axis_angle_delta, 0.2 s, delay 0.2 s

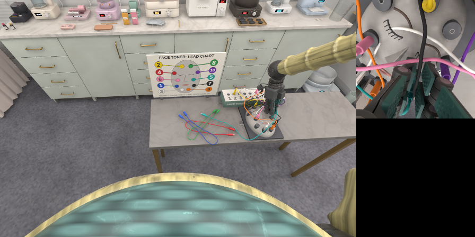R 710 -507 98, -28 -17 -94, 55 -83 -1, 11. Base. Camera 125 -2 808, 60 0 -80, 0 -100 0

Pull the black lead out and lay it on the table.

position: 0.2 0.3 0.2; rotation: -0.50 0.77 -0.41 0.2; gripper: 0.0
base: 0.0 0.0 0.0
